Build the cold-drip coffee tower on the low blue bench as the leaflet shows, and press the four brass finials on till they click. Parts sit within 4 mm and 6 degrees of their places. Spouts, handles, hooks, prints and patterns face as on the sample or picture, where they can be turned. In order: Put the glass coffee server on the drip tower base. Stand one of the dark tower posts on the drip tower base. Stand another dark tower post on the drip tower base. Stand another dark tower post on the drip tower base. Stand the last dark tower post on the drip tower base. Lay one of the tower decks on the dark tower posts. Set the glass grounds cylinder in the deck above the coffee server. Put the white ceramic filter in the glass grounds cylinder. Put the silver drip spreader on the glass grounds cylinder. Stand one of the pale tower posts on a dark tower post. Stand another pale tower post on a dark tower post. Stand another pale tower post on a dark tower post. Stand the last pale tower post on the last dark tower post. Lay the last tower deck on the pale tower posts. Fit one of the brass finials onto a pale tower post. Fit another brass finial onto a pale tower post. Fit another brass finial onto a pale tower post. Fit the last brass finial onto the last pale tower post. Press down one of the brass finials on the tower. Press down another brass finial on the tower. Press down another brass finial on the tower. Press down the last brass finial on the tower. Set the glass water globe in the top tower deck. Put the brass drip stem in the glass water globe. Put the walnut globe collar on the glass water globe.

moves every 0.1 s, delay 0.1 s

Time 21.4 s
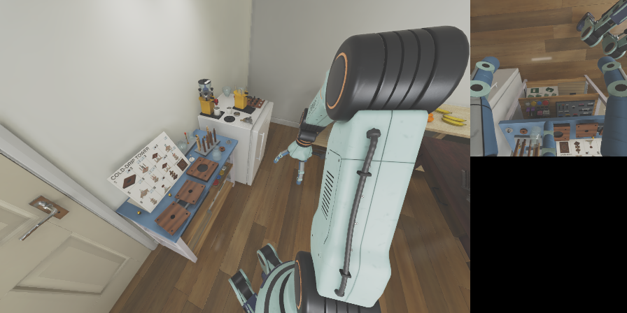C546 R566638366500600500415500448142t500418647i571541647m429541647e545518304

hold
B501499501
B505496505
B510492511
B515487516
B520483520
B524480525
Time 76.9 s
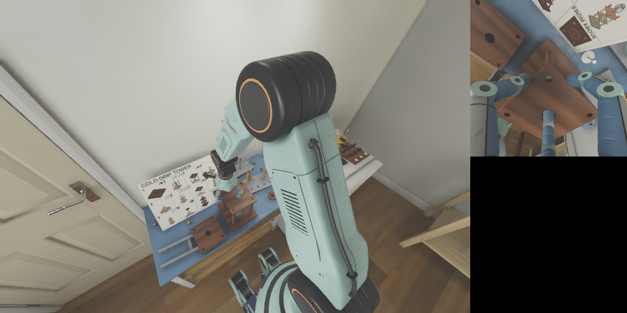C546 R491661344502600499570499571059t500464645i531519646m465520646e515524304

R500508500
R500509500
R500510500
R500510500
R500506500
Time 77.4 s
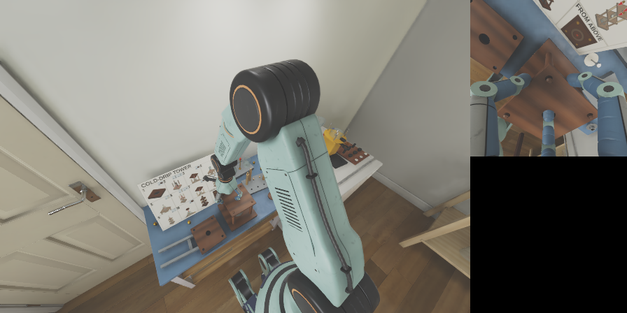C546 R491666344502600499570499571059t500464645i531519646m465520646e513527307

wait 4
R500501500t500515496i479490493m523488493
Rt500500499i499500500m501500500
Rt500498500i502501500m498501500
Rt500496500i503502500m497502500
Rt500497500i503502500
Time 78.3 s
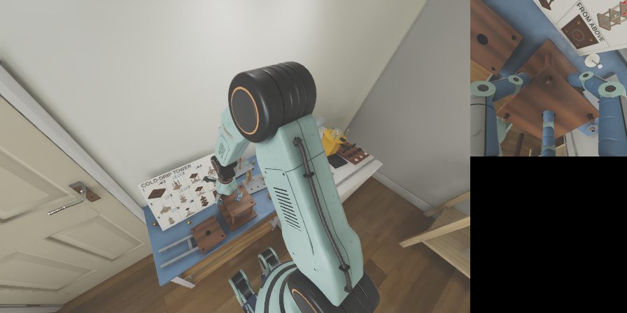C546 R491667344502600499570499571064t500462645i533520646m463521646e512528308

Ri502501500m498501500
Rt500498500i502501500m500499500
Rt500498501i502501500m501500500
Rt500498501m501500500
Rt500498501i502500501
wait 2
R500488500t500505500i496497500m504497500
R501476501
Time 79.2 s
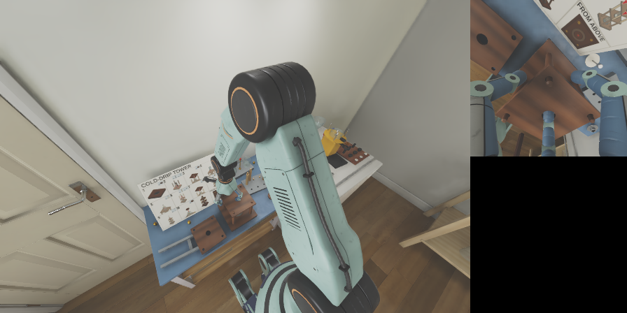C546 R491667344502600499570499571071t500457646i538522647m462522646e512528308

R503476505500498500500t500505500i496497500m500500501
R505481513500495500500t500504499i494497499m506497499
R509488527500492500500t500513497i483490495m517490495
R514493539500488500500t500504500i494497499m506497499
R518496547500486500500t500497501i504502501m497502501
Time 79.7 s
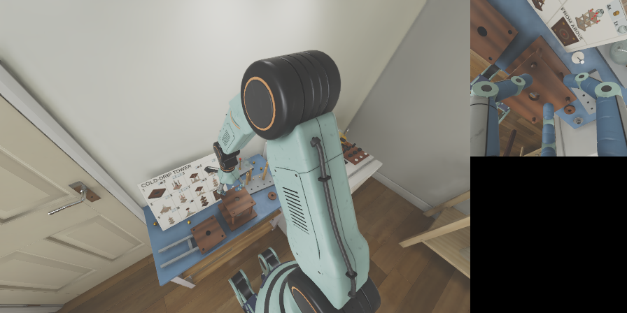C546 R494656353501600500563499578044t500469645i525514644m474515644e517524305

R519497549500485500500
R519499550500485500500
R519500550500485500500
R518500549500485500500
R518500549501485500500
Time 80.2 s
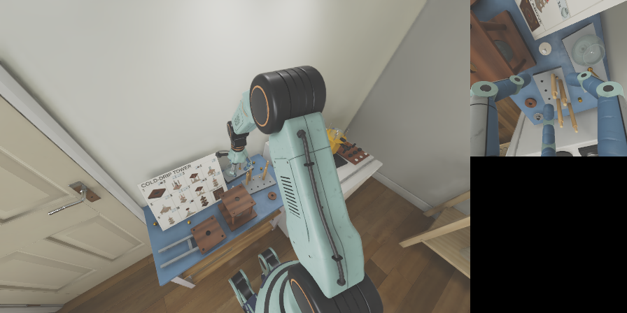C546 R504655380501600499539501592058t500463646i532518646m468519646e521532317

R519503549501485501500
R519506549501485501500
R518512548501485500500
R517518545501485500500
R515528539501485500500
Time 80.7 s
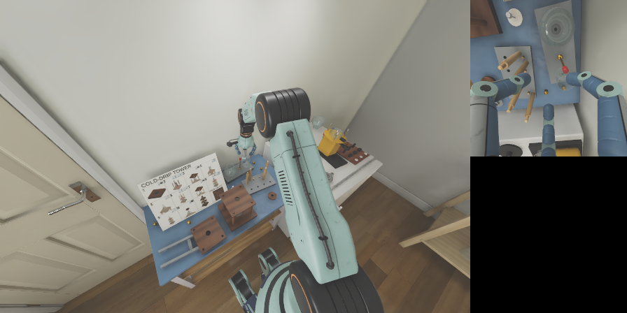C546 R514659406500600499511501599058t500463646i532518646m468519646e526547332

R512535532501486500500
R507533519501489500500
R503527508501492500500
R500516502
R499505500501499500500
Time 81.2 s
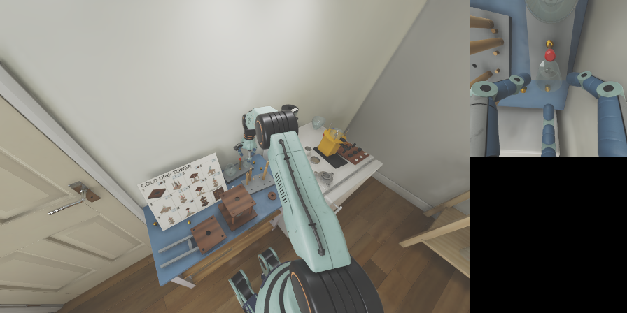C546 R519675418500600499490501599058t500463646i532518646m468519646e528567343

hold
hold
R500510500
R500520499500499500500
R500522499
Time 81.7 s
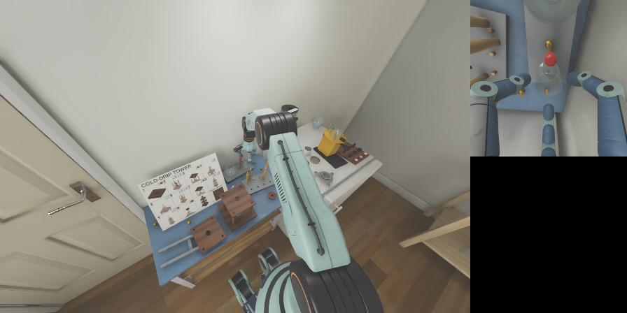C546 R519678417500600500490500599058t500463646i532518646m468519646e528569344

R500518500500500500500
R500510500
hold
hold
hold
Rt500510500i492495500m509495500
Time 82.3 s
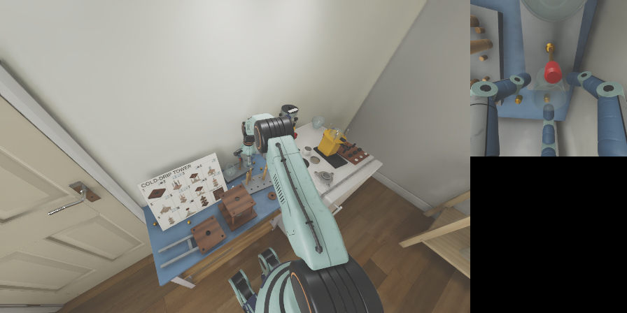C546 R519684417500600500489500599058t500463646i532518646m468519646e528574345

Rt500508499i490495498m510494498
Rt500503500i497499500m503498500
Rt500501500i498499500m501499500
Rt500513496i484491494m515491494
Rt500525490i470483484m530483484
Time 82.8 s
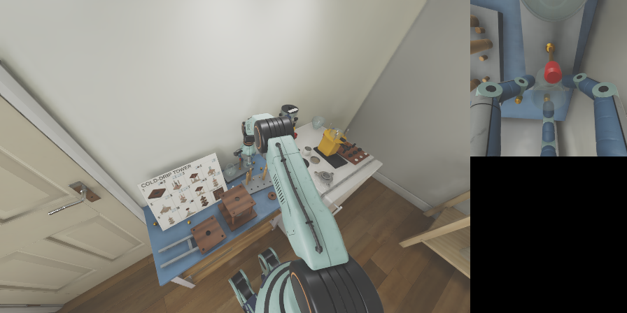C546 R519684417500600500489500599044t500470646i526515646m474515646e528573345

Rt500530484i464479475m536480475
Rt500528486i466481478m534481478
Rt500525487i469482480m531483480
Rt500523489i470483482m530483482
hold
Rt500522490m529483483
hold
R500495500i471484483m529484483
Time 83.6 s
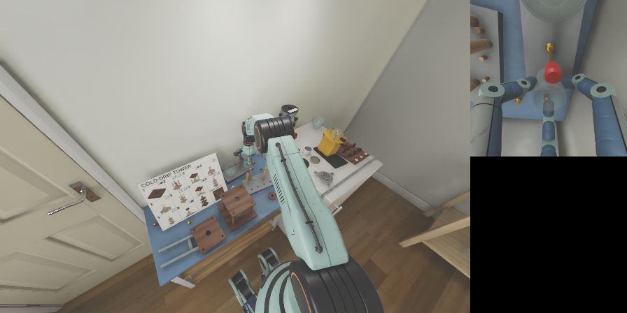C546 R519684417500600500489500599038t500473645i524514646m476514645e528574345

R500485500t500521490
R500475500
R500469499
R499463495
R498457489500499500500
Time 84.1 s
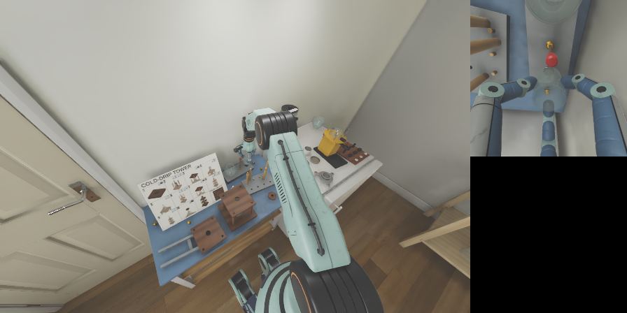C546 R519675417500600500489500599039t500473645i524514646m476514645e528567343

R496455481
R494459473499499500500
R492464466499499500500
R491471459499499500500
R490477455499499500500
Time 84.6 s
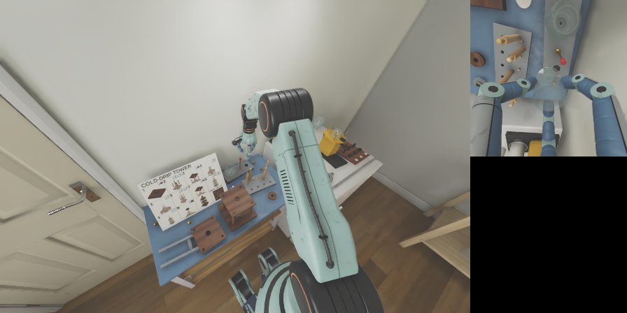C546 R516653406499600500488500599039t500473645i524514646m476514645e527545331

R490484453499499500500
R489489452499499500500
R489492451
R489493451499499500500
R490494451
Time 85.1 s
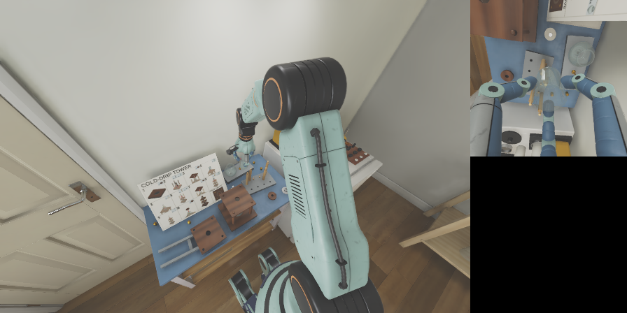C546 R510644380499600500486500599039t500473645i524514646m476514645e526527313

R490495451500499500500
R489496451500498500500
R489498452
R490501456
R493505465499499500500
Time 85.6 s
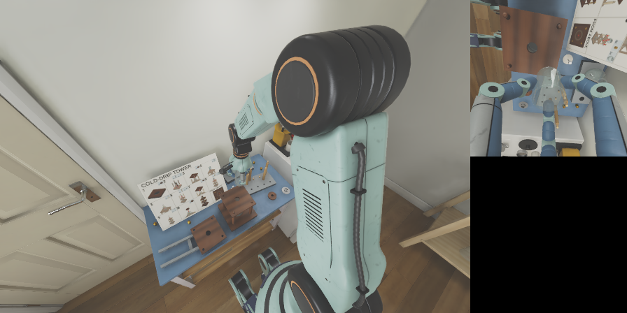C546 R504642353500600501484499599039t500473645i524514646m476514645e526516296

R496510478
R498510490
R499505497499500500500
hold
hold
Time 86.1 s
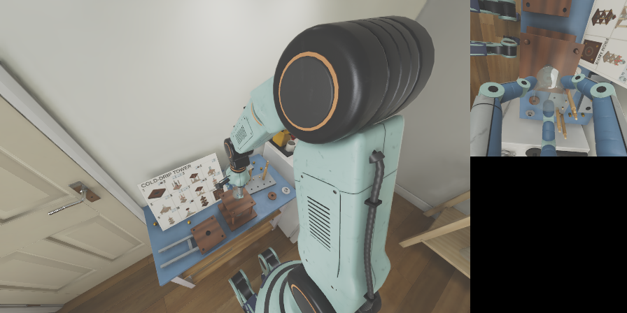C546 R502646342500600500483500598039t500473645i524514646m476514645e526515292

hold
R499507500
R499514499t500521491i470485483m529485484
R499513499
R500509500
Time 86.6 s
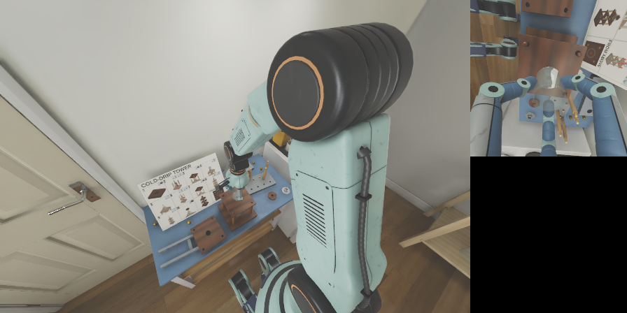C546 R502649341500600500483500598039t500473645i524514646m476514645e524516295

R501509500
R500509500
R500510500
R500510500
R500506500
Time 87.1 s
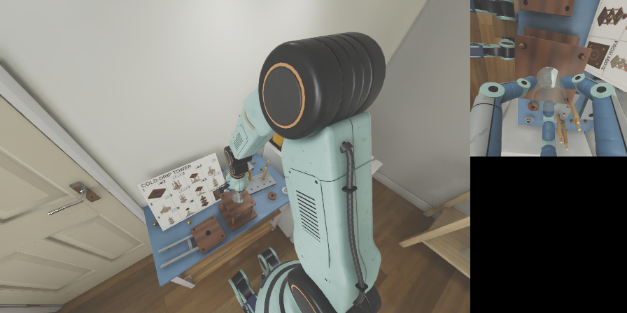C546 R502655341500600500483500599039t500473645i524514646m476514645e522518298

R500502499
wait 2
Rt500516494i477489489m522489489
Rt500505498i492496497m508496497
Rt500499500i501500500m499500500
Rt500497500i502501500m498501500
Rt500495500i504502500m496502500
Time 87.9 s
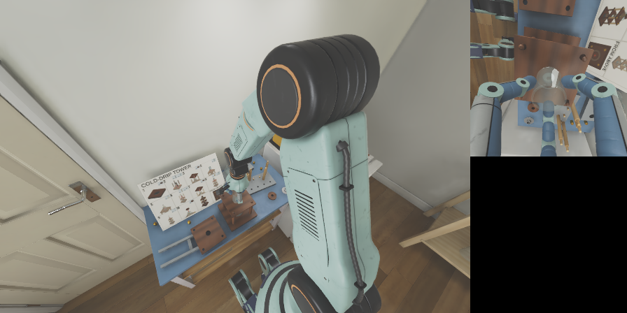C546 R502655341500600500483500599042t500471646i525515646m474515646e522519299

Rt500490500i508505500m492505500
Rt500492501
Rm495503501
Ri502501501
hold
hold
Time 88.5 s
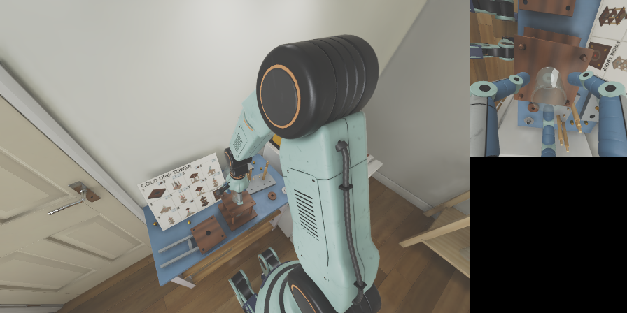C546 R502656341500600500483500599062t500462647i534520646m466519647e522519299

R500488500t500512500i490494500m510494500
R500475501i489494500m511494500
R500468504500503500500t500512500i489493500m511494500
R498469510500507500500t500508500i492495500m508495500
R496481522500509500500t500509497i489494496m511494496
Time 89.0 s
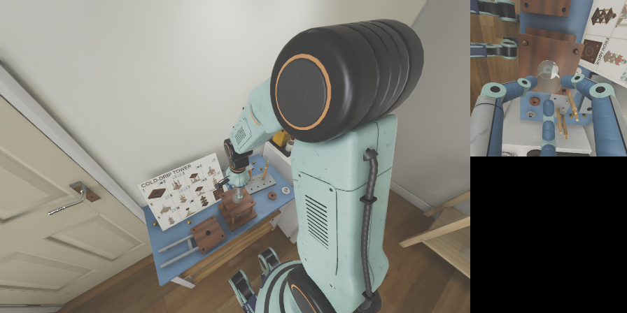C546 R502645343500600500486500599037t500475647i523513647m477513647e525515294

R495496533500510500500t500504500i496498500m504498500
R493510541500512500500t500508497i489494495m511494495
R493520543500513500500t500518491i478487486m522487486
R493530539500513500500t500503499i495497498m504497498
R495537533500513500500t500507498i491495496m508495496
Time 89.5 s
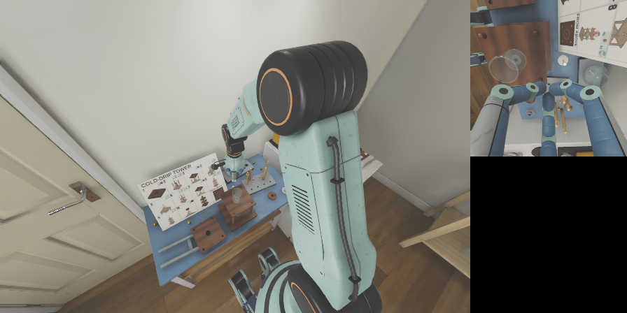C546 R498648362500600499507501600000t500491641i506503640m494503639e522521303

R496544526501513500500t500490505i511507507m489507507
R497547519501514500500
R498548511501513500500m491506505
R499547506501512500500
R499538503501510501500
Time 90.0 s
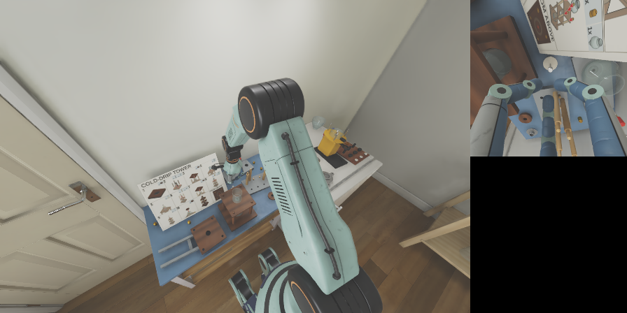C546 R497672373500600499532501595021t500481646i516509646m484509646e516539322

R500527501501507501500
R500514500501504500500
R500504500
hold
hold
R500508499
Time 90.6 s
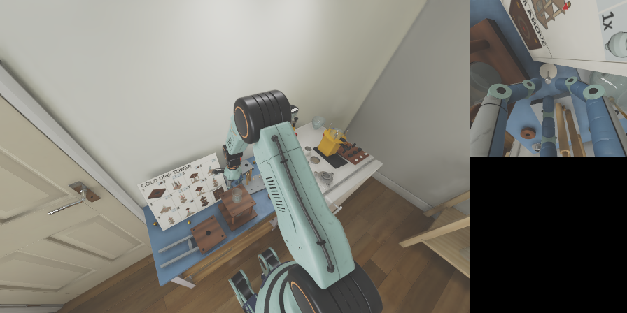C546 R497682373500600500541500591023t500480646i517510647m483509646e514547328

R500516499
R500517499
R500514500
R500508500
R500503500
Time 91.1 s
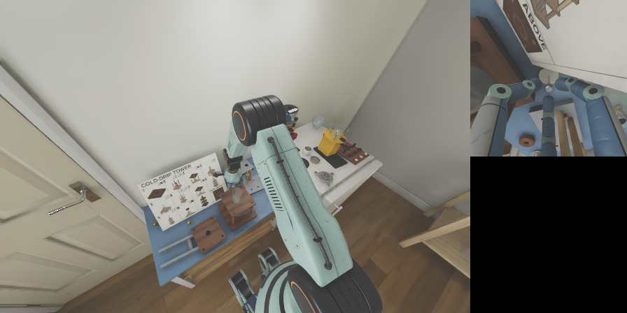C546 R497688373500600500541500591023t500480646i517510647m483509646e513551330

hold
hold
Rt500504500i495498500m504498500
hold
Rt500504500i495497500m504498500
Rt500504500i495497500m504498500
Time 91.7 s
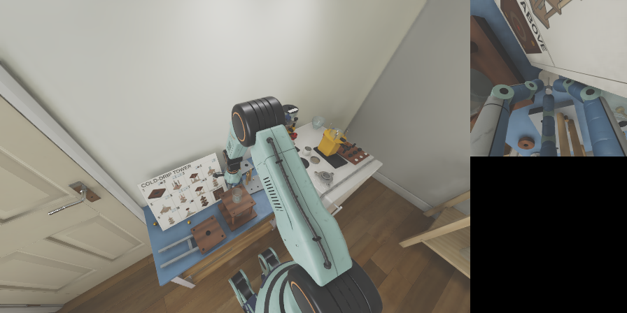C546 R497689373500600500541500591016t500484646i513508647m486508647e512552331

Rt500504500i495497500m504498500
Rt500504500i495497499m504497500
Rt500502500i499499499m502499500
Rt500506497i491495495m509495495
Rt500512493i483490489m517490489
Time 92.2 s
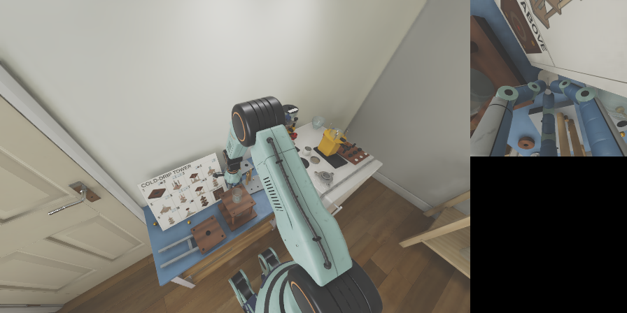C546 R497689373500600500541500591008t500487647i510506647m489506647e512552331

Rt500517489i477487483m522487483
Rt500516490
Ri479487484
Rt500513493i482489488m519491488
Rt500510495i486491491m516493491
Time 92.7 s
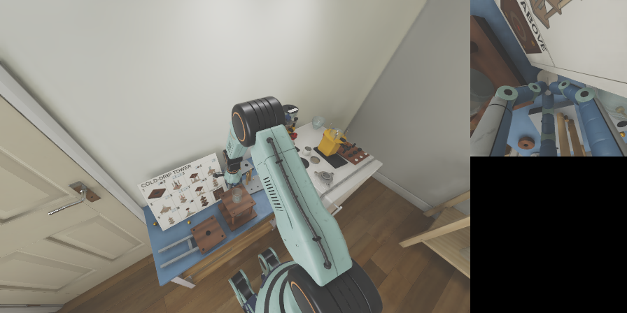C546 R497689373500600500541500591005t500489645i508505646m490505646e512552331

hold
R500493500i486490490
R500481500
R500468500500499500500
R500457499
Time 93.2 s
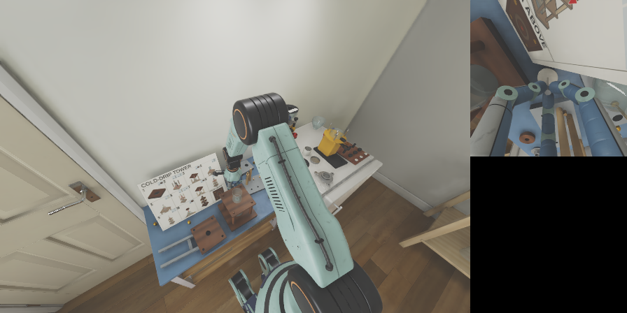C546 R497684373500600500540500591005t500488646i508505646m490505646e513549329

R500451497500499500500
R501448495t500512494i485490490m517492489
R501450492499498500500t500514493i482489488m519491488
R502450488t500515491i480488485m521490485
R503453482500499500500t500516491i480487485m522489485
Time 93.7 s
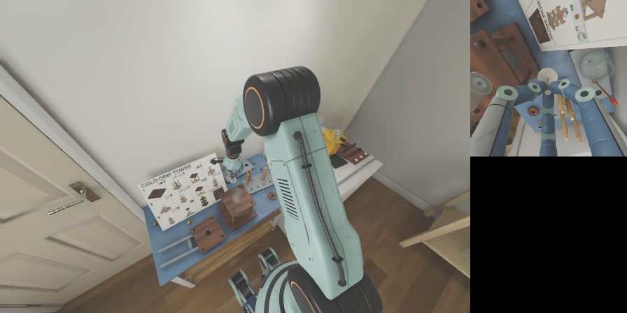C546 R497657370499600500538500593005t500489646i508505646m490505646e518532316

R504456475500499500500
R505462468499498499500
R507470461499498499500
R507477459
R507484460499499500500
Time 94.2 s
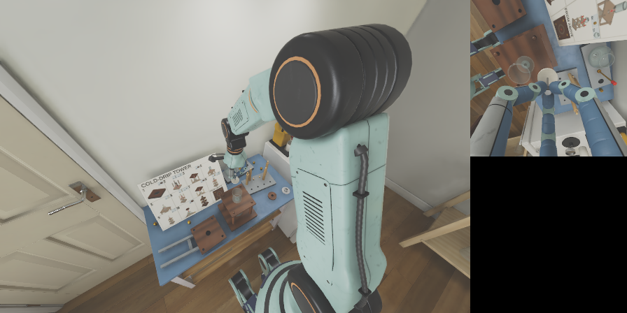C546 R500636353500600500535500594005t500489645i508505646m491505646e525517296

R505495469499499500500
R503506482
R501509492t500513493i483488488m519491488
R500506497t500510494i486490490m516493490
hold
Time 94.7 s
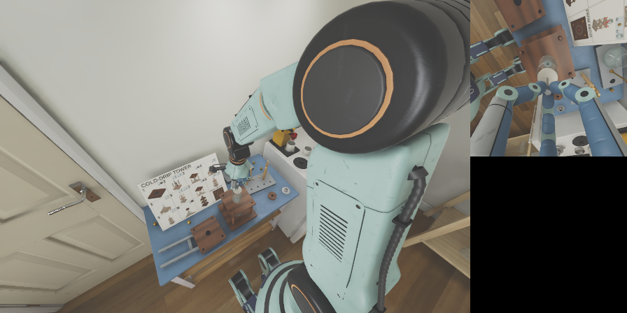C546 R502636342500600500535500594005t500489646i508505646m491505646e529512286

Rt500511494
Ri486491491
R500503501
R500510502
R500513501
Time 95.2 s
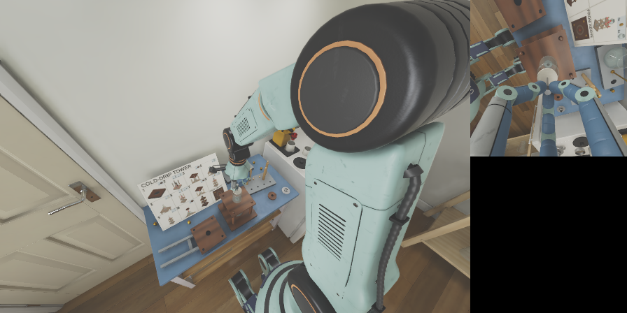C546 R502637342500600500535500594005t500488645i508504646m491505646e528512286

R500512501
R500513500
R500516499
R500518499
R500518500
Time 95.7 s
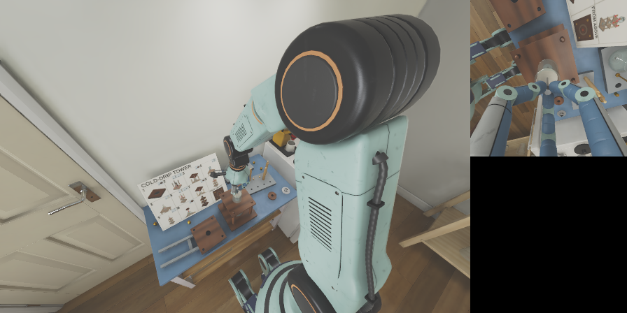C546 R502645342500600500535500594005t500488645i508504646m491505646e526514292

R500515500
hold
hold
hold
Rt500506498i493495496m508496496
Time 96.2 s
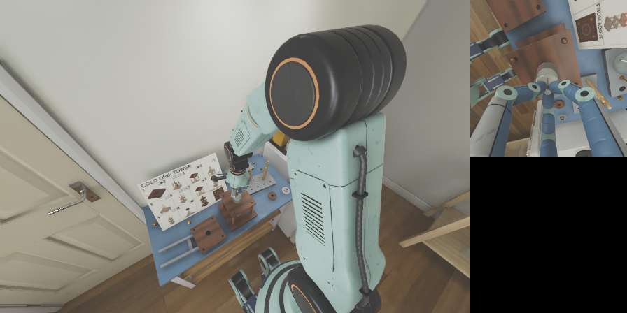C546 R502650342500600500535500594005t500488645i508504646m491505646e524517296

R500499500t500501500i499500500m501500500
R500498500t500498500i502501500m498501500
R500497500t500496499i503502499m497502499
Rt500493499i508504499m494504499
Rt500494500m494504500
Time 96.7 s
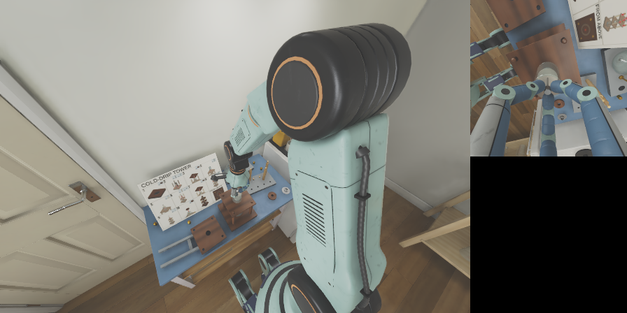C546 R502649342500600500535500594012t500485646i511506646m488506646e524516295

Rt500497501m496503501
Ri502501501
R500498500t500494501i506504501m494504501
R503491501t500492501i507505501m493504501
R507484503i505504500
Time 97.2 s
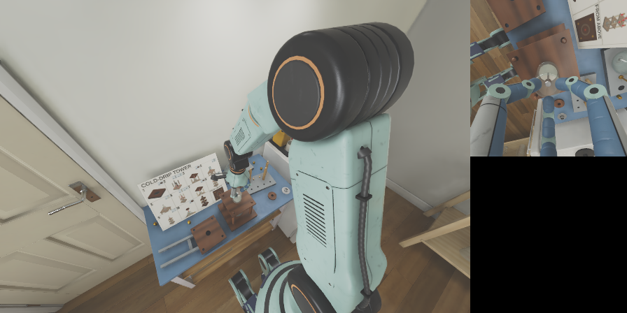C546 R502648342500600500535500594028t500478646i519511647m481511647e524516295

R518488508t500498500i502501500m498501500
R529498513500501500500t500501500
R537509516
R542517518
R542522518500501499500
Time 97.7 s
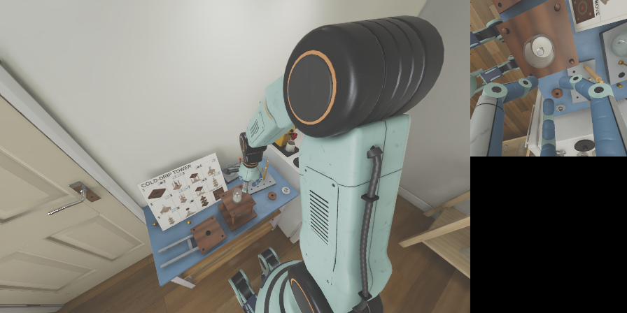C546 R516647348499600500535501594035t500475647i522513647m478513647e529515294

R541524518
R540525517501501500500
R541526517501501500500
R540526517500501499500
R540526517500501499500
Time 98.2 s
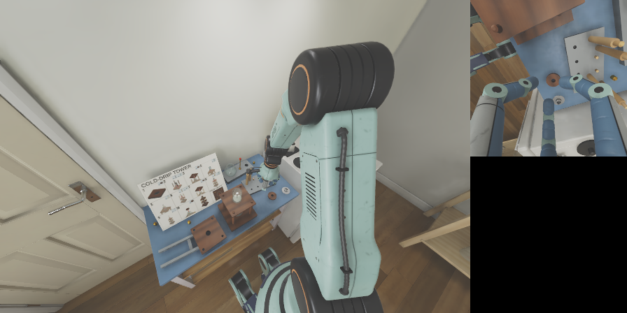C546 R538660357499600500537501593035t500475647i522513647m478513647e534523309

R540526517
R539526517501501499500
R539527516
R538528516500501500500
R537529516500502500500
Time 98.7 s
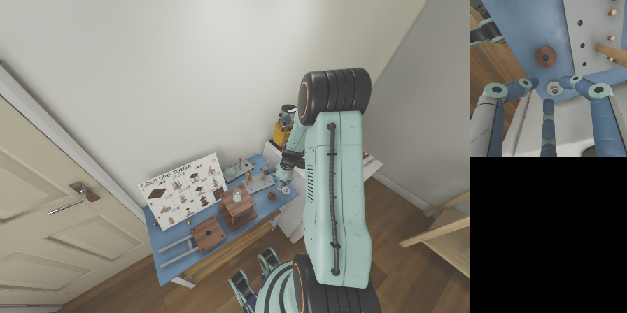C546 R560675366499600500539501592035t500475647i522513647m478513647e545535325

R534528515
R525526511
R515520506
R508512503
hold
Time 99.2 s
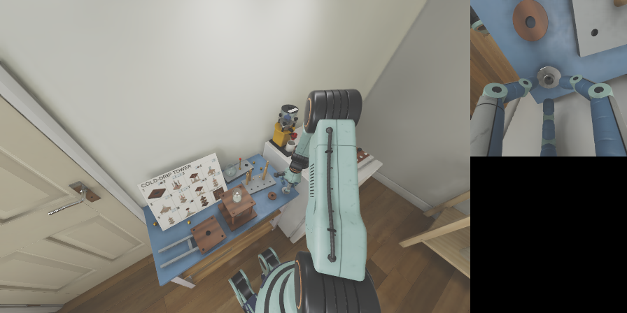C546 R574688372499600499540501592035t500475647i522513647m478513647e555548335

hold
hold
hold
R499508499500501500500
R499516498
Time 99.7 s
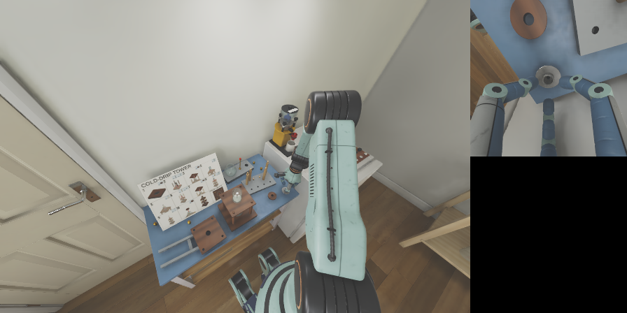C546 R574689372500600500540500592035t500475647i522513647m478513647e556549335

R499518499
R500515500
R500508500
hold
R500500500
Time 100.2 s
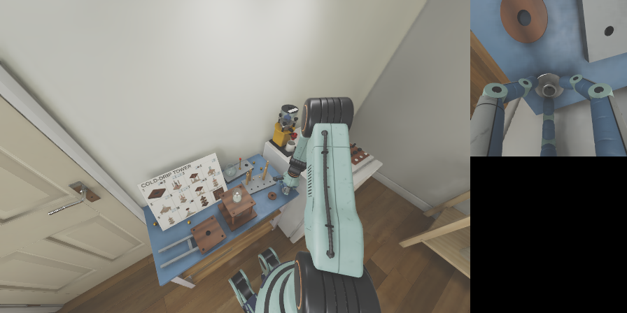C546 R574696372500600500541501591035t500475647i522513647m478513647e557555338

hold
Rt500505500i495497500m505497500
Ri491495500
Rt500506500i499500500m501500500
Rt500501499i499500499m502499499
Rt500507497i491495496m509495496
Ri490494496m511494496
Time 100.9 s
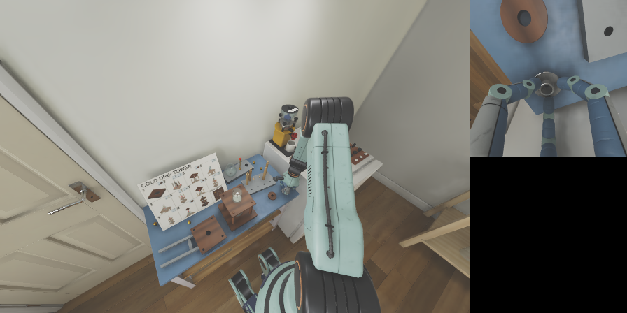C546 R574696372500600500541500591028t500480647i519511647m480512647e557554338

Rt500506498i491494496m509494496
Rt500506497i492496496m508495496
Rt500507497i491496496m508495496
Rt500508496i490495495m509495495
Rt500508497i489494495m511494495
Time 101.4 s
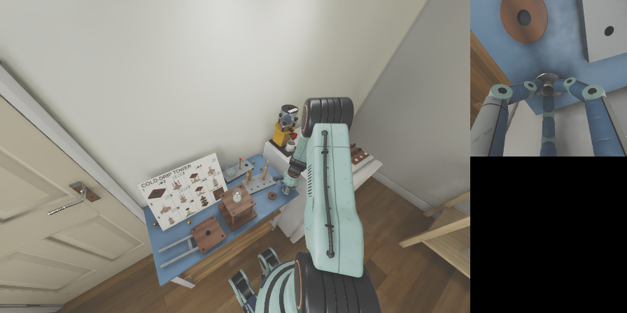C546 R574696372500600500541500591017t500483645i514508645m486508645e557555338

R500498500t500509496i489494494m512493494
R498487499t500510495i488493493m513493493
R494475497501499500500i487493493
R484465493500497500500
R474461489499496500500
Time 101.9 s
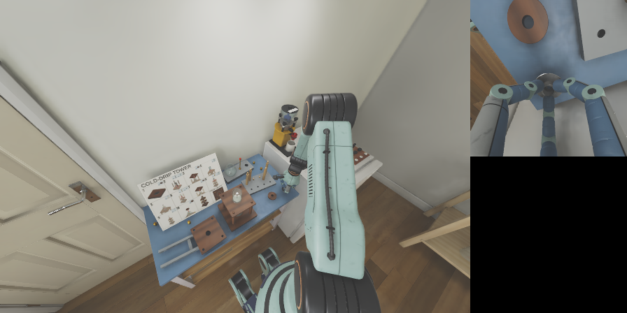C546 R572690371500600501540500591016t500484645i514508645m486508645e555550335

R467462486500496500500t500510495i486493492m513491492
R464466484500497500500t500512494i484492491m515490491
R461469484499497500500t500514493i482490489m517489489
R459470483499496500500i481490488m519489488
R459472483499496500500i482491489
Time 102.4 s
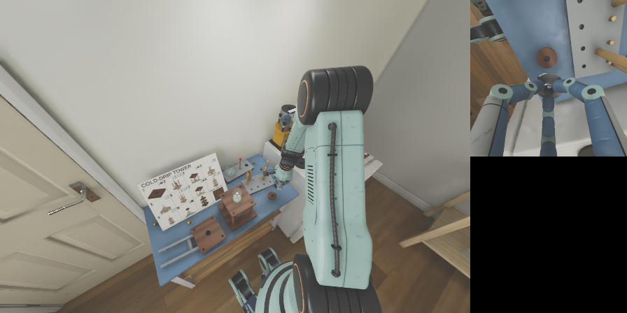C546 R555670364500600500534500594012t500487644i513506644m486506644e543532322

R459472482499496501500m518493490
R459472482500496501500
R458472482500496501500
R459473482499496501500
R457473483499496500500
